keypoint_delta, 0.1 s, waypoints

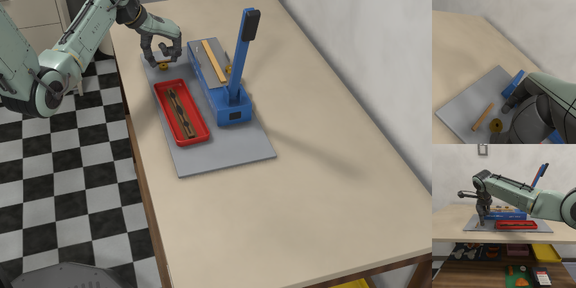R -154 792 1169, 0 100 0, 90 0 43, 24, tips 20 26 149, 20 87 151, 8 52 90, -13 48 80. Camera 838, -1 69 72, 100 1 0

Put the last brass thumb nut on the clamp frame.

R500513500515501506484501497t500511500i501490500m500500499r500500499
